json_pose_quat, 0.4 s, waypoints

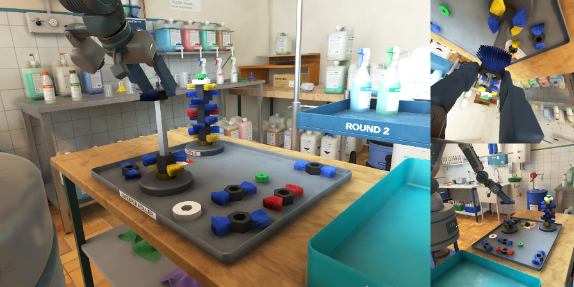R 576 124 243, 68 9 -73, -13 99 0, 45. Camera 15 -298 303, 87 41 -28, 41 -91 -4
{"arm": {"position": [0.576, 0.124, 0.243], "rotation": [0.366, -0.060, 0.928, 0.023], "gripper": 0.045}}

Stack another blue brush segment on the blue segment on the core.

{"arm": {"position": [0.577, 0.125, 0.169], "rotation": [0.366, -0.061, 0.928, 0.023], "gripper": 0.035}}
